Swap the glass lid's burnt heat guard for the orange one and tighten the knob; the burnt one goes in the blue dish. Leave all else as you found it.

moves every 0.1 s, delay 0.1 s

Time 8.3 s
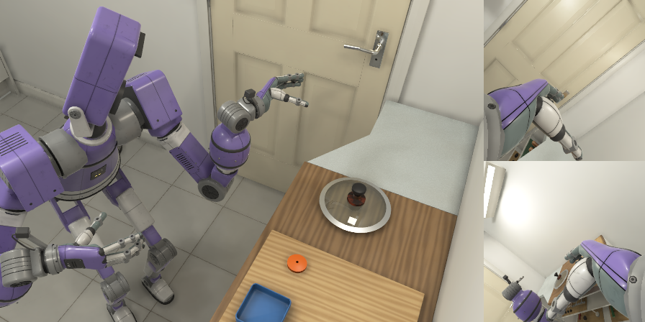C546 R431710401557508582582494444096t515488623i521606624m504606625r487607622e335763393 L543695510600507504504505400096t515512623i521394624m504394625r487393622e480767485

hold
R500498500 L500498500
R500491500e499491500 L500491500e499492498
R500483501e499483500 L499483501e498483498
R499477501e499478499 L499477501e499477497
R499473500500500500500e500476495 L500474501499500500500e502474496
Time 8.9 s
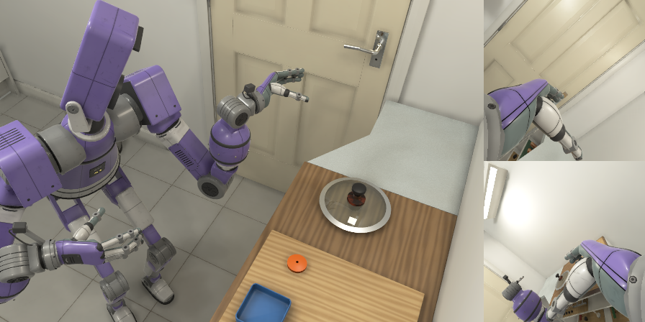C546 R431703401557508582582494444096t515488623i521606624m504606625r487607622e335757393 L542689510600507504504504400096t515512623i521394624m504394625r487393622e480761484

R500473500e500475496 L500473500e502474496
R501478500e499478500 L500478500e498478499
R500479500e499478501 L500479500e496479499
R500479500e499478501 L500479500e496479499
R500478500e499477501 L500478500e496478499
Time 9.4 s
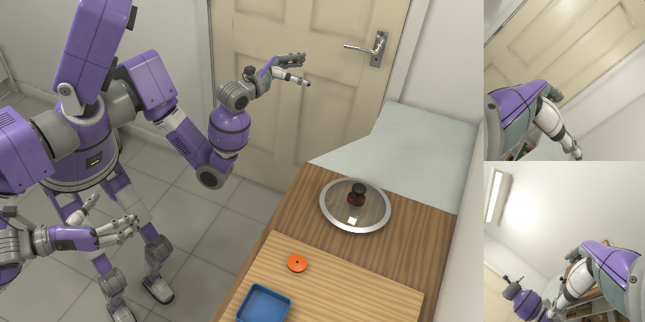C546 R431691401557508582582494444096t515488623i521606624m504606625r487607622e335747392 L542677511600507504504503400096t515512623i521394624m504394625r487393622e480750483

R500479500e499478502 L500479499e494479499
R500483500e498479504 L500482499e491481500
R501488499e497482507 L501488499501500500500e488485502
R501497499 Le491495502
hold
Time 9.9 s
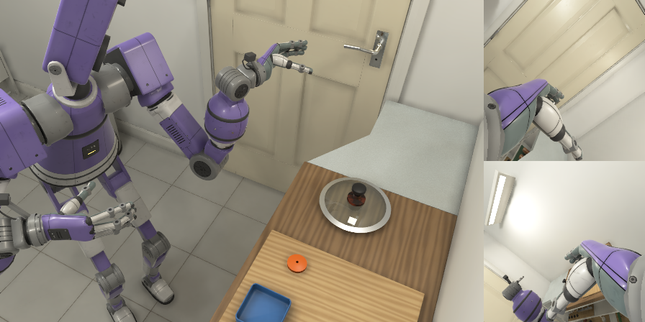C546 R431683401557508582582493444096t515488623i521606624m504606625r487607622e334735393 L543668510600507504504504400096t515512623i521394624m504394625r487393622e476739483

R500501500
hold
L500499500
hold
B502503502
B506507506
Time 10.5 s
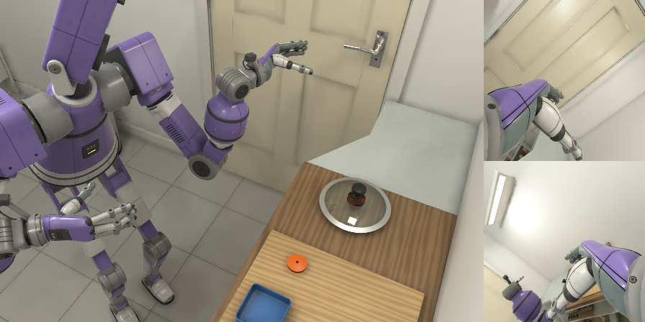C546 R431683401557508582582494444096t515488623i521606624m504606625r487607622e334735394 L543668510600507504504504400096t515512623i521394624m504394625r487393622e475739483

B511513511
B515518515
B518523519
B521527522
B524530525
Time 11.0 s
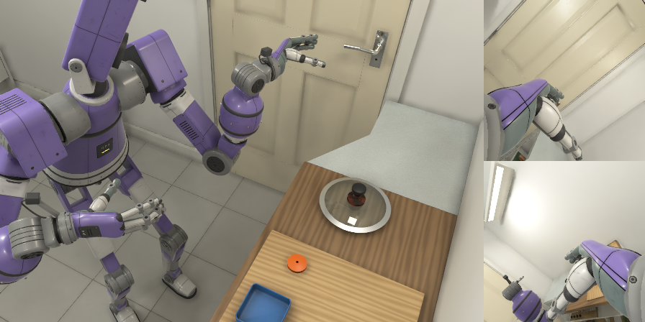C546 R447683405552508585585494448096t515488623i521606624m504606625r487607622e348735393 L553668519599507509509504401096t515512623i521394624m504394625r487393622e485739488

B527534528
B529536530
B530537531
B530538532
B530538532
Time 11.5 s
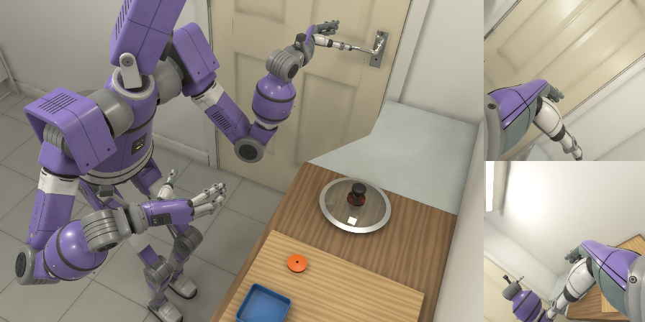C546 R480683415543508590590494458096t515488623i521606624m504606625r487607622e381735392 L572668540598507520520504402096t515512623i521394624m504394625r487393622e508739501

B530538532
B528535529
B525532527
B524530526
B521527522
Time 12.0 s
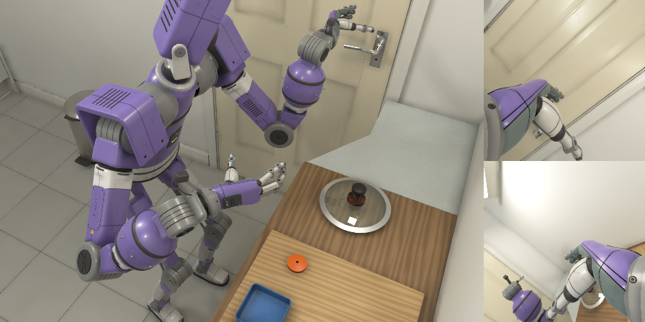C546 R511683428532508594595494468096t515488623i521606624m504606625r487607622e417735395 L589668563595507531531504405096t515512623i521394624m504394625r487393622e530739517

B518522518
B514517515
B510512511
B506507506
hold
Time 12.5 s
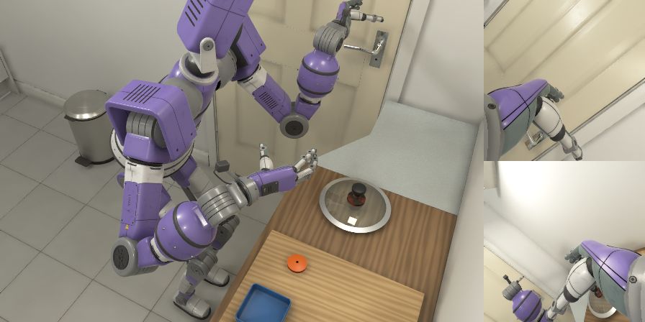C546 R528683437527509596596494473096t515488623i521606624m504606625r487607622e437735398 L597668576593507536536504407096t515512623i521394624m504394625r487393622e542739528

hold
hold
hold
hold
hold
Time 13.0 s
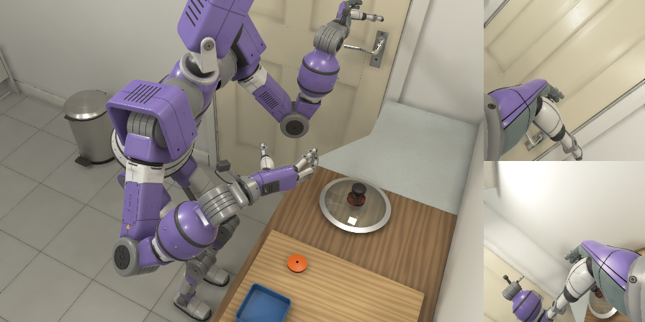C546 R528683437527508596596494473096t515488623i521606624m504606625r487607622e438735399 L597668576593507536536504407096t515512623i521394624m504394625r487393622e542739529

hold
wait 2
Li501500500m501500500r500516501
Li502500500r500543492
Lm502500500r502563465
Li502500500r503549448
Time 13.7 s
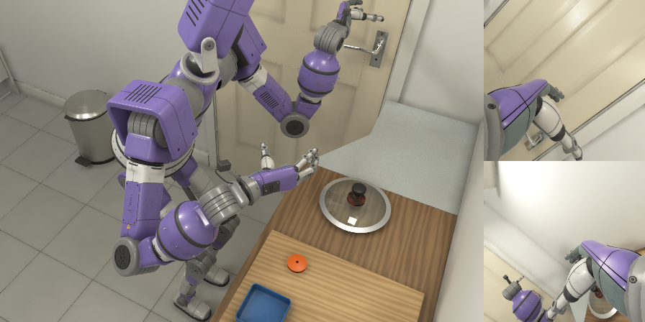C546 R528683437527508596596494473096t515488623i521606624m504606625r487607622e438735399 L597668576593507536536504407096t515512623i522395624m505394625r487424619e543739529

Lr502523457
Lr501504479
Lr500501493
Lr500500495
Ri499500500m500496500
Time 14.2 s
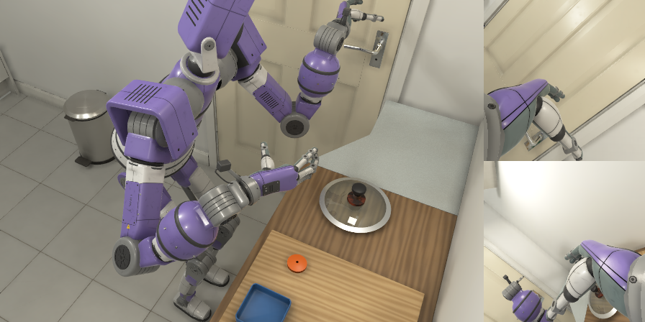C546 R528683437527508596596494473096t515488623i521606624m504606625r487607622e438735399 L597668576593507536536504407096t515512623i524395624m506394625r490461569e543739529

Ri497500500m500476497r500484501 Lr500499498
Ri496500500m501449480r500456492
Ri495500500m502444456r502437465
Rm502465456r503451448
Rm501487472r502477457
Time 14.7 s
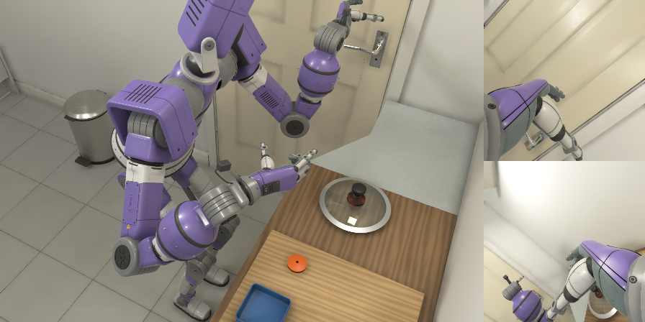C546 R528683437527508596596494473074t515488623i516605624m505549595r488550602e438735399 L597668576593507536536504407096t515512623i524395624m506394625r490460566e543739529

hold
Rm500499495r500500492
Rr500501495
hold
L500499499501500500500
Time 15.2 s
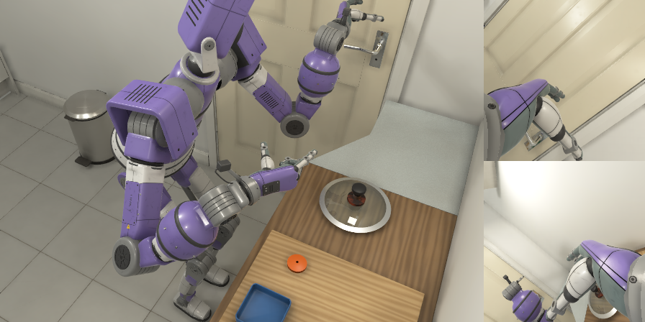C546 R528683437527508596596494473072t515488623i515605624m506544575r490540567e438735399 L597668576593507536536504407096t515512623i524395624m506394625r490460566e543739529

L501495497503500500500
L503488493508501500500
L505481488513501500500e503500516
L506476482518501500500e503500523
L508472475523502500500e503499527
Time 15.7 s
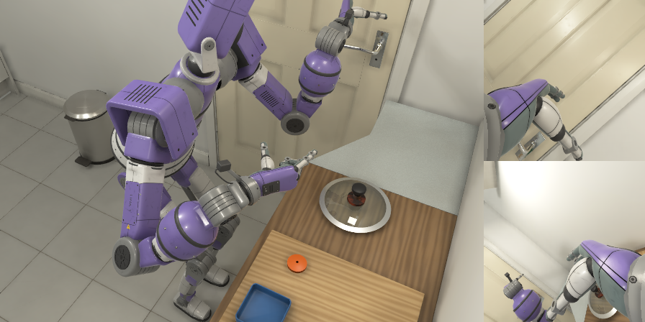C546 R528683437527508596596494473072t515488623i515605624m506544574r490540566e438735399 L599662572593502536535518408096t515512623i524395624m506394625r490460566e543739532

L509471466528503500500e502498531
L510472456533503501500e502497537
L512477447537503502500e502494541
L513486437542503503500e501491545
L514500429546503503500e499487549
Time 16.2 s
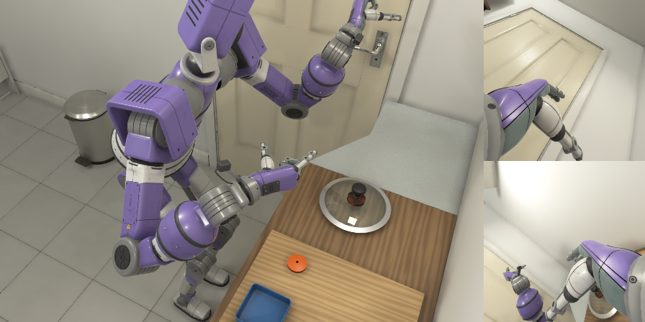C546 R528683437527508596596494473072t515488623i515605624m506544574r490540566e438735399 L604647550595485529531567433096t515512623i524395624m506394625r490460566e545737549

L514518425549503504500e496483551
L514536423552504505500e495478552
L511551426552508504500e495473551
L504557426550519502500e497467547
L495552429543530503500e499465539
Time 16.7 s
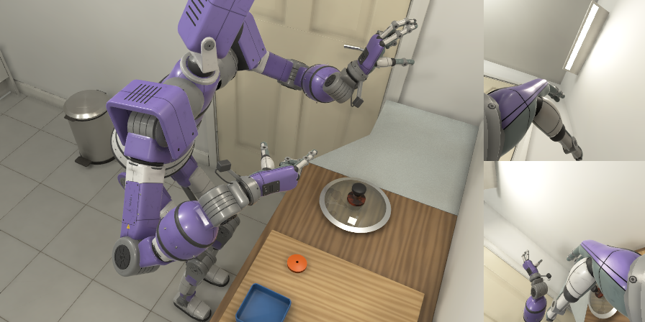C546 R528683437527508596596494473072t515488623i515605624m506544574r490540566e438735399 L611663508597477501523597512096t515512623i524395624m506394625r490460566e544728574

L486542440533536507500e502467528
L480537451526536511500e503469522
L477539463524533516500
L476542475524529519500
L475546485525525521500
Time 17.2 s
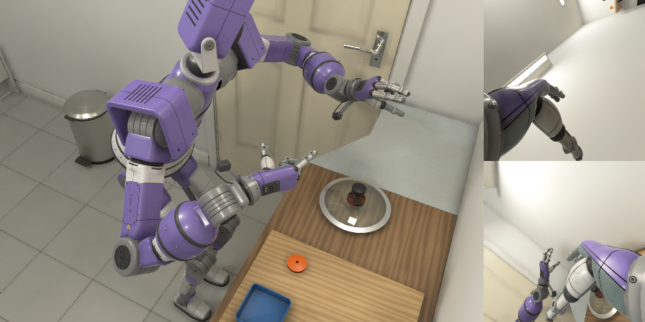C546 R528683437527508596596494473072t515488623i515605624m506544574r490540566e438735398 L602687479580510440526584548096t515512623i524395624m506394625r490460566e544712589

L477547496525520522500
L478545505523516523500e498476512
L481541511522512522500e497480510
L483537516521508521500e497483508
L485532519519505518500
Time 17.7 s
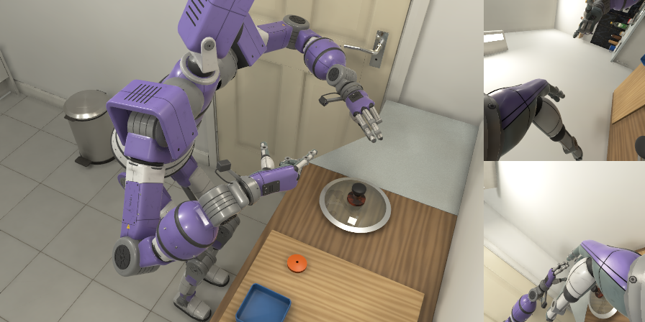C546 R528683437527508596596494473072t515488623i515605624m506544574r490540566e438735399 L589713480545563436514566574096t515512623i524395624m506394625r490460566e543699596

L487527520516503516500
L490520518513502513500
L493515514510501509500
L495510510508500506500
L497505506504500504500
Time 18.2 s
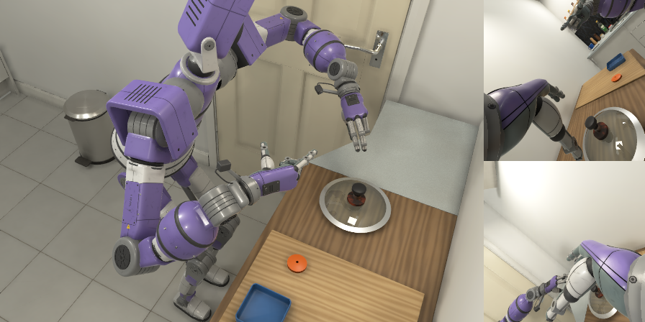C546 R528683437527508596596494473072t515488623i515605624m506544574r490540566e438735399 L583726490525585453503547588096t515512623i524395624m506394625r490460566e541693599

hold
hold
hold
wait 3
R502503501504499503500t500504501i500491502 L500501499501500500500t500496501i500507501m500504500
R504507502508499507500t500509502i500485502 L500501498t500491501i500512501m500509500
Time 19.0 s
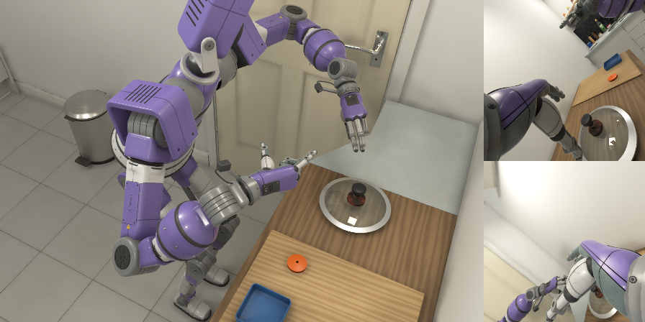C546 R528683437527508596596494473072t515488623i515605624m506544574r490540566e438735399 L582727491523587455502546589096t515512623i524395624m506394625r490460566e540692599

R505510503511499511500t500511501i500484501 L501501498501501500500t500489501i500514501m500512500
R506511503512498512500t500513500i500488500 L501502498502502500500t500487500i500512500m500512500
R506511503513498512500t500511500i500489500 L501502497t500488500i500510500m500512500
R506511503513498513500t500511500i500488500 L501502497502501501500t500489500i500504500m500511500
R506511504513498513500t500512500i500495500 L501501497502501501500i500504500m500505500
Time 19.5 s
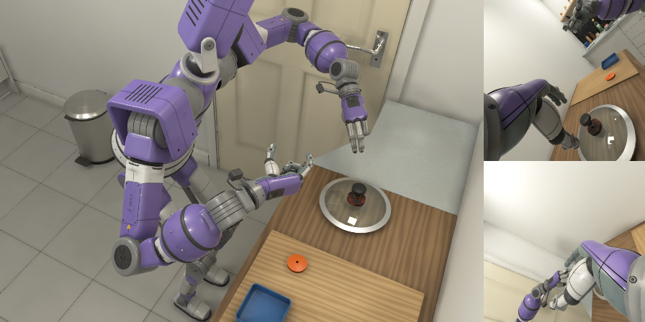C546 R530687439524494597596516477046t515503624i515585626m506544574r490540566e437736399 L583728490522588457503543590070t515496624i524413626m506409625r490460566e542694598

R506511504513498512500t500511500i500495500 L501501497502502501500t500498500i500501500m501500500
R506512504514498513500t500502500i500495500 L501502497502502500500t500493500i500505500m500502500r500500499
R506511504514498513500t500512499i501482497m500500497r500500498 L501502497502502500500t500499500i500501500m500502500r500500501
R506511504513498514500t500501500i500499500m500499500r501500500 L501502496502502501500t500494500i500502500m500504500r500500499
R506511504512498514500t500508499i500495499m500499500 L501503496503502501500t500503500i500499500m500501500r500500501
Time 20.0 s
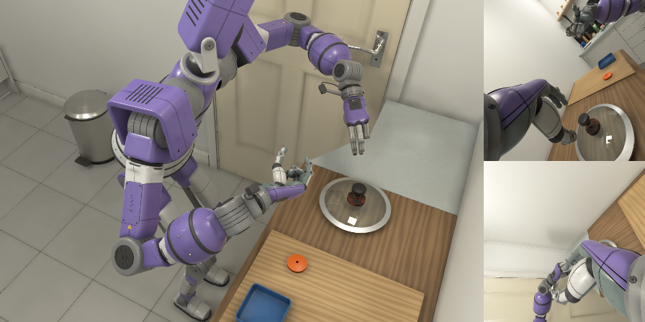C546 R533693441524475594589543489028t515515625i515572625m506544574r490540565e437737400 L583729488519589460506540592055t515487624i524418626m506416625r490460566e544697595

R506511503511499514500t500497500i499509501m500500502r500500501 L501503496503502501500
R505511504511499515500t500498500 L502502496503502500500
R505511505511499515500 L502502495503502500500
R505511504511499514500 L501503495503502501500
R506511504511499514500 L501503496502502501500
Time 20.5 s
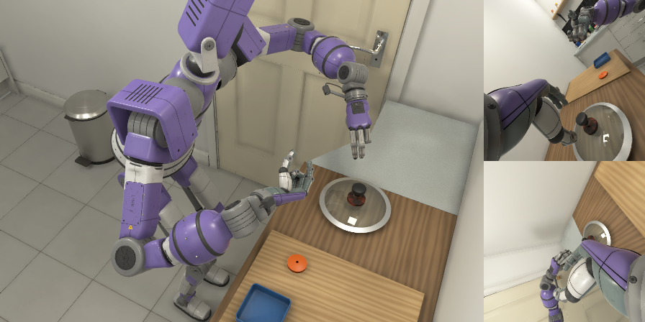C546 R537698443530463588574567503027t515518624i515576625m506544574r490540566e437736400 L584730486517592464509535593058t515490624i524417626m506417625r490460566e547700591

R506511504511498515500 L501502496502503501500
R505510504511498515500 L502502496503503501500
R505510504511499515500 L502503495503502500500
R505511504510500516500 L501503496503502500500
R505510505509500516500 L501502496503502501500
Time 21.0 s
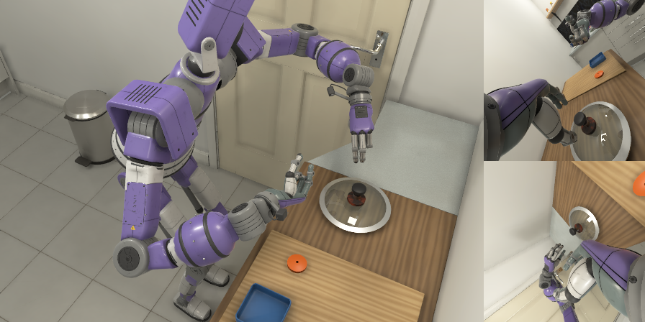C546 R540703444539455580554582520027t515517624i515576625m506544575r490540566e438735399 L584732484514594468513531594058t515490624i524417626m506417625r490460566e550702587

R505510505508500516500 L502502496502502501500
R505510504508500516500 L501503495502502501500
R505510504509500517500 L501503496503502501500
R505509504509500517500 L502502495503502500500
R505510504509500517500 L502502495503502500500
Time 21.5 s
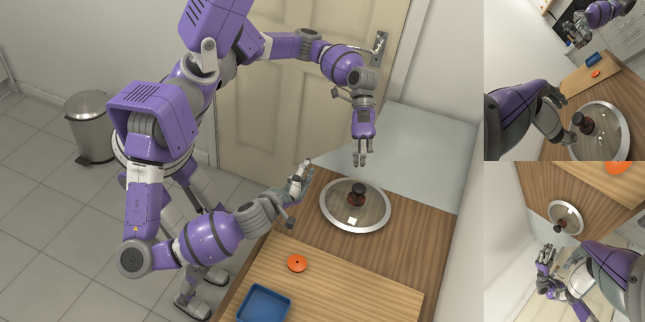C546 R543709447553456572527590535027t515517624i515576625m506544575r490540566e440733396 L585733482511595472516526595058t515490624i524417626m506417625r490460566e553704583

R505510504508501516500 L502502496503502501500
R505509504508501516500 L501503496502503501500
R505509504507501517500 L501503496502503501500
R506509505507501517500 L501503495503502500500
R505508504506502516500 L501502496503502500500
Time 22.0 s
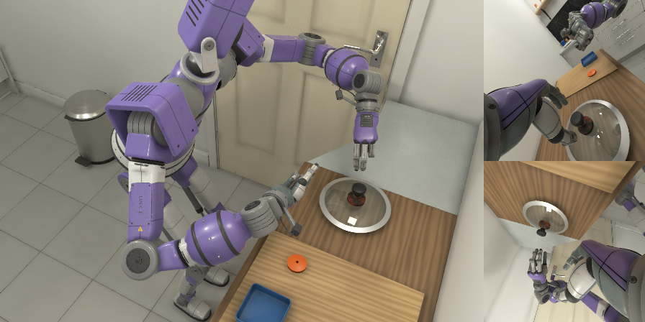C546 R546715449567464565499587548027t515517624i515576625m506544575r490540566e444732395 L586735479508597476520522595058t515490624i524417626m506417625r490460566e555705578

R503505503503502510500 L501501498
R501502501501501504500
L500500500
hold
R500500500500500501500
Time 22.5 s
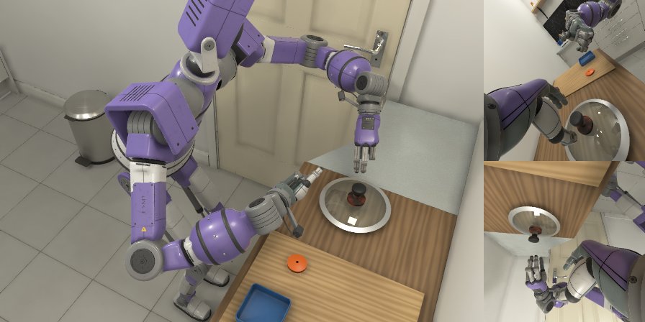C546 R548717450574472562487583554027t515517624i515576625m506544575r490540566e446730394 L586736479508597478522520596058t515490624i524417626m506417625r490460566e557705576

R502503502502501507500 L501501498501501500500
R504507504505502513500 L501502496502502501500
R506509504506502517500 L502503496503502501500
R506509504506502518500 L501503496503502501500
R506509504506502518500 L501503496503502501500
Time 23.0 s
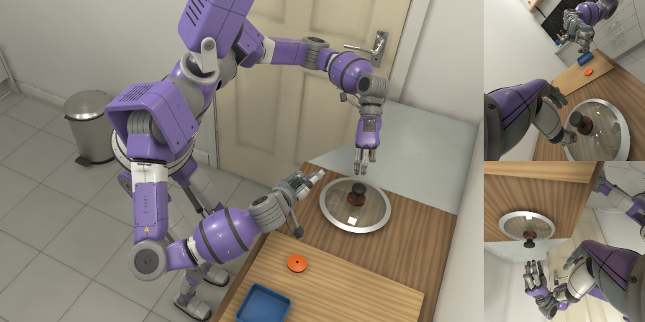C546 R550720451579481559475577559027t515517624i515576625m506544575r490540566e449730393 L586736477507598481524517596058t515490624i524417626m506417625r490460566e558706573

R506509505506503518500 L501502495503502501500
R506508504505504517500 L502502495503502500500
R506508504504505517500 L502503496503502500500
R506508505503505518500 L501503496502502501500
R506508505503505518500 L501502496502503501500
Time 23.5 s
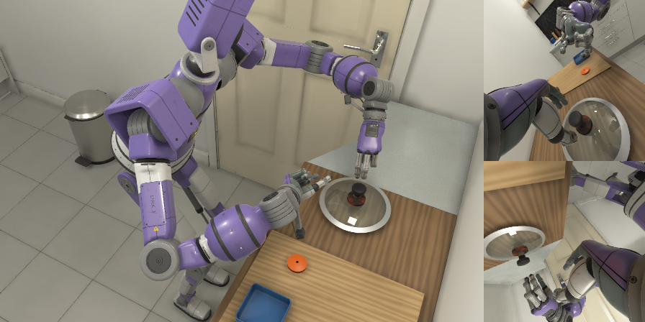C546 R553725453585502552457560568027t515517624i515576625m506544575r490540566e456728392 L587738475505599486527512595058t515490624i524417626m506417625r490460566e560706568

R506508504503505517500 L501502495503503500500
R507508504504505518500 L501503495503502500500
R507508504503505518500 L502503495503502501500
R507508505503506517500 L502503496503502501500
R507508504503506517500 L501502496502502500500
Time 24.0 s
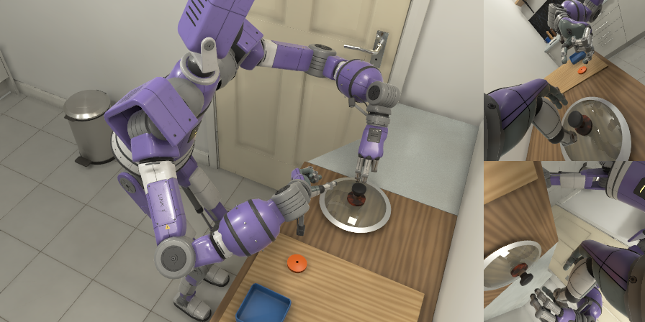C546 R557731455585528545447539575027t515517624i515576625m506544575r490540566e465726392 L588739473503600490531508595058t515490624i524417626m506417625r490460566e562706563

R507508505502506517500 L501502496502502500500
R507508505501507517500 L501502497503502501500
R507509505501508517500 L501502496503502501500
R507508504501509516500 L501502496
R507508504500509516500 L501502497502501500500
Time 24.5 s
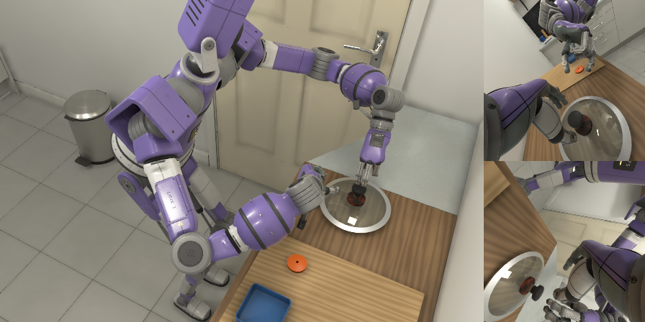C546 R560736457577553536448519583027t515517624i515576625m506544575r490540566e474724394 L588741471501600495535504594058t515490624i524417626m506417625r490460566e564706558

R507508505500508517500 L501502497502502500500
R508509505500508517500 L501502497
R508509504500509516500 L501502498501501501500
R509511504500509515500 L500501498501501501500
R512521506500506511500 L500501498501501500500
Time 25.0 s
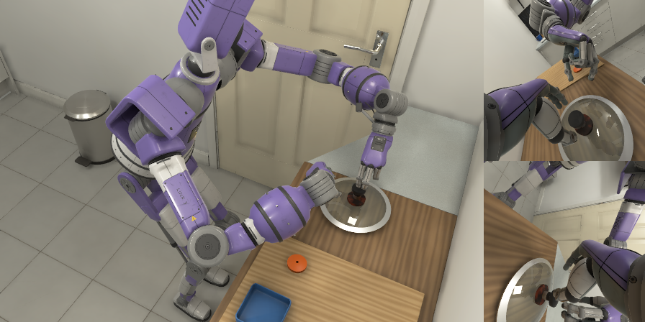C546 R564742459562574525459504591027t515517624i515576625m506544575r490540566e483721397 L589742470500600498537502593058t515490624i524417626m506417625r490460566e564706554

R515532507500503506500 L501501498501501500500
R515532506500501502500 L501501499501501500500
R511526505
R506514503 L500500499501500500500
hold
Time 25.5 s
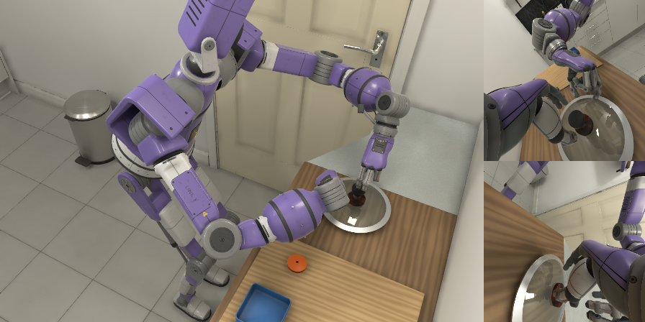C546 R570756462555581521464500593027t515517624i515576625m506544575r490540566e489725404 L589742469500600500539500592058t515490624i524417626m506417625r490460566e565705553

hold
hold
hold
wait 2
R498508498 L496512498t500499500
R496517497 L492523497t500490499i500504499m500505499r500500499
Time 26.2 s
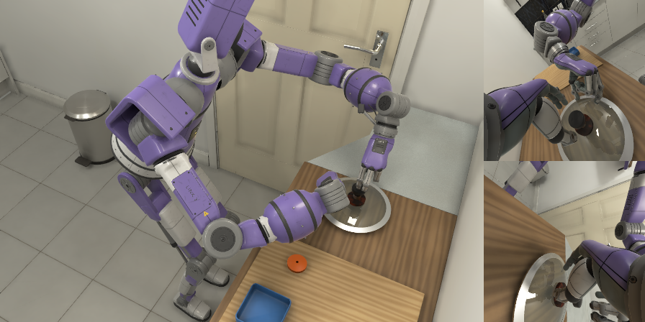C546 R571757462555581521464500593027t515517624i515576625m506544575r490540566e489725405 L589742469500600500539500592058t515490624i524417626m506417625r490460566e565705552

R495520497 L493527497t500497500i500502500m500502500
R496517497500501500500 L497522498t500492500i500504500m500504500e497506501
R497511498 L499513500t500502500i500501500m500501500
L501504501i500501500m500501500r500500501
hold
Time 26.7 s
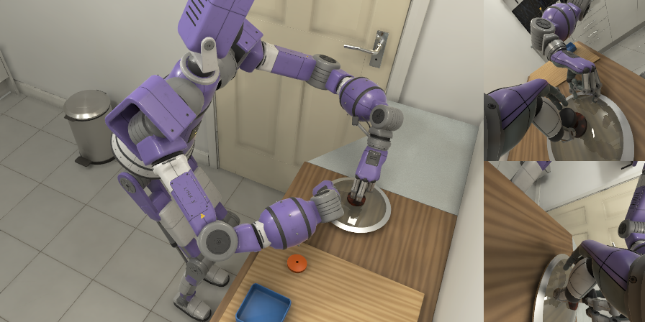C546 R569765461555581521465500594027t515517624i515576625m506544575r490540566e486728405 L587753468500600500539500592047t515483624i524421625m506421625r490460566e563709552

hold
hold
R500502500
R500505500
R500508500
R500509500
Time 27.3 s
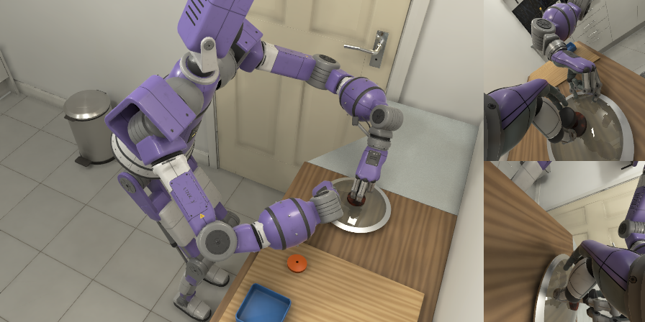C546 R569766461556580521465500594027t515517624i514576625m506544575r490540566e485728405 L587753468500600500539500592050t515486624i524421625m506421625r490460566e563709552

R501510500i501501501
R501510500i502501501
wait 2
R501511501 Lt500495500i500505500m500505500
Ri503502501
Li500505500m500505500
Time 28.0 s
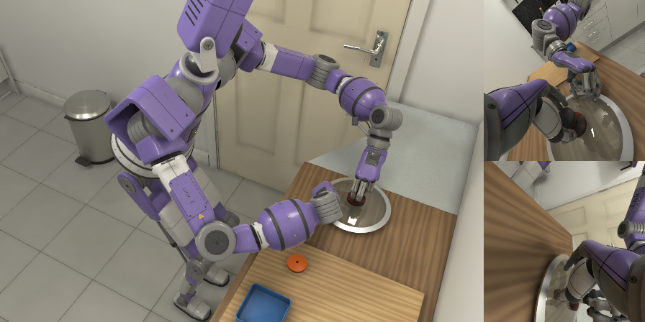C546 R568766461556580522465499594027t514517624i514575625m506544574r490540566e485729405 L587753468500600500539500592049t515485624i524422625m506422625r490460566e563709552

Lt500496500i500505500m500505500
R501512500i503502501 Li500505500m500505500
Ri503503501 Lt500501500i500505500m500505500
Ri504503501 Lt500501500i500501500m500501500
Rt502501500 Lt501487498i499506499m500505498r500500498
Rt502501501 Lt502473494i498512497m500511496r500500497
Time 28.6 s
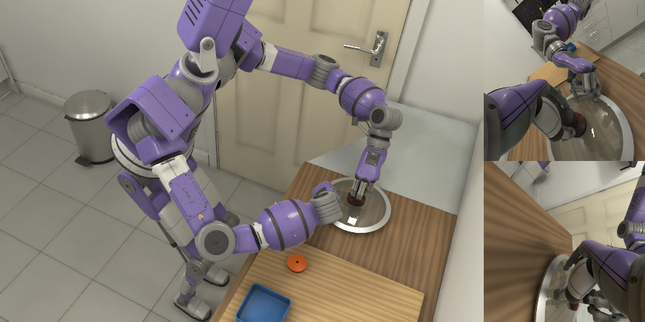C546 R569766461556580522465499594028t514517624i515576625m506544574r490540566e485729405 L586753468500600500539500592038t515482624i524429626m506429625r490460566e563709552

Lt503465489i498517495m499516494
L501500500500497500500i498517495m499516494r500500497
L501500499500492500500t503466488i498520494m499518493r500500497
Rt502501500 L501501499500486500500
L501501499499481500500r500500497
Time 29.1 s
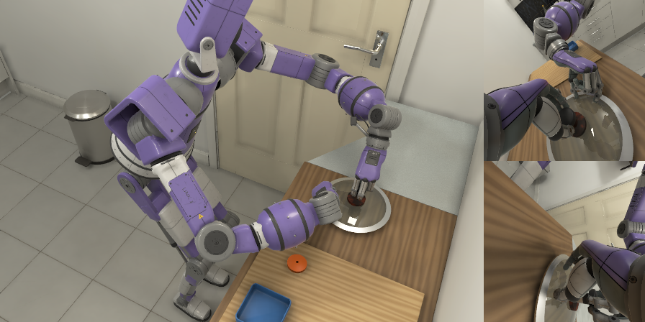C546 R568766461556580522465499594028t515517625i515576625m506544575r490540566e485729405 L586753468500600500534500594033t515478624i524430625m506430625r490460562e563709554

Ri503502502 L502501500499477500500t504465488
L502501500500472500500i497518495r500499497
L501501500500465500500
R502512501 L501501500500458501500
Rt502501499 L501501500500453501500r500499498
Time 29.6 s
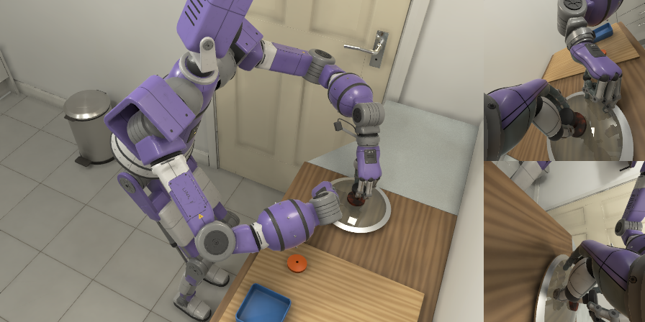C546 R568766461556580523464498593028t515517625i515576626m506544575r490540566e485729405 L586753468501600501486499599033t514479624i524431626m505431625r490459558e561710561

Ri503503500 L501501500500451500500
Ri502503500 L501501500500451500500
L501501500500451500500
L501501500500451500500e500515465
L500501500500452500500
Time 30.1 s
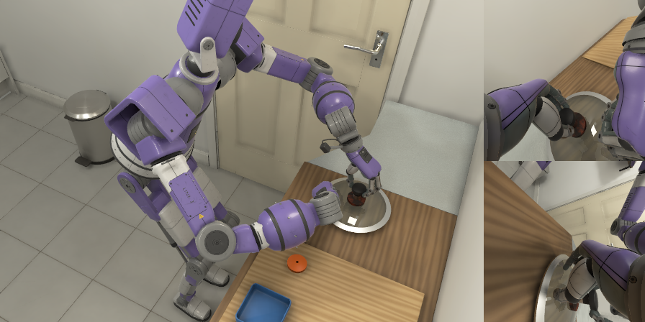C546 R568766461556580523464498593028t516517624i515576625m506544575r490540566e485729405 L587753468500600500414500552033t514478624i524431626m505430625r490458556e559717555

L500501500501455500500
Rt501501501 L500501500501462500500
L500501500501467501500e500499468
L499501498501468501500e517467473
L499502498501465501500e526441473
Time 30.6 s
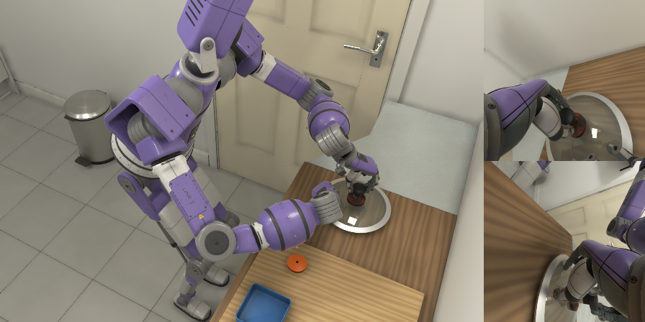C546 R568766461556580522465499594027t516518624i515576625m506544575r490540566e485729405 L587753468500600499402500479033t514478624i524430626m505430625r490458556e558722537

Rt500501500 L500502500501462501500t506467488i498520493r500499499e521440470
Rt500501500 L500501500501457502500e511449464
L500501500501453502500e502461463
L500501500501461501500e497476470
Ri501503501 L500500499501473501500e496487480
